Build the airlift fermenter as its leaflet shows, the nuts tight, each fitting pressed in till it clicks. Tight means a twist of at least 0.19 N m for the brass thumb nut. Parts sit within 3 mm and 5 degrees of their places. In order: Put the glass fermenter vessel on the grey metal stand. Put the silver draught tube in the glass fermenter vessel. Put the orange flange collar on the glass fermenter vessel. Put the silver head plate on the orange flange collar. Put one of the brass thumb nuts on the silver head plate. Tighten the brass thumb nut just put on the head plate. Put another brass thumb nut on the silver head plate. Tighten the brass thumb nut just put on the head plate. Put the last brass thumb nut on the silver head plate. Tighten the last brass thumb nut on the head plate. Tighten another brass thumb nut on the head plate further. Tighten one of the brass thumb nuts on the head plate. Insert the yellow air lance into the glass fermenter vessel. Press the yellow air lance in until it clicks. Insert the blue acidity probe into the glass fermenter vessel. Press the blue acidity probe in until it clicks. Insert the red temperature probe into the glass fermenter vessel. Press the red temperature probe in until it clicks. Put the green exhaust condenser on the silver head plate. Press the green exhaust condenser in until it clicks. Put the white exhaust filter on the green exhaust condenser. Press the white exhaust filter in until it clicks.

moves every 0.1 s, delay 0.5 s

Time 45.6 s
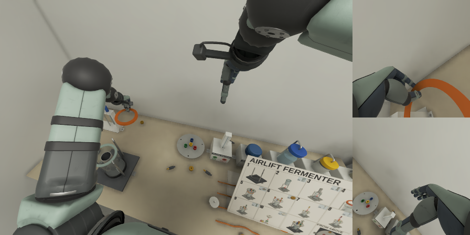C547 R533552325500600499528501596080t513490603i518589604m503590605r489590602e563507246 L429625385500600500498500400003t513473605i513451605m505462553r492464547e451535310

L484496446500493499500
L484499446500492499500
L484506449499492500500
L489521463499495500500
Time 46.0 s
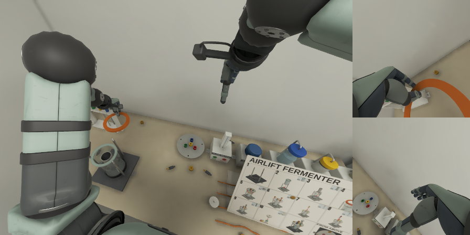C547 R533551325500600499528501596080t513490603i518589604m503590605r489590602e563507247 L423617365501600500508499400003t513473605i513451605m505462553r492464547e453522300

L494533480
L498533492
L499523498
L500510499
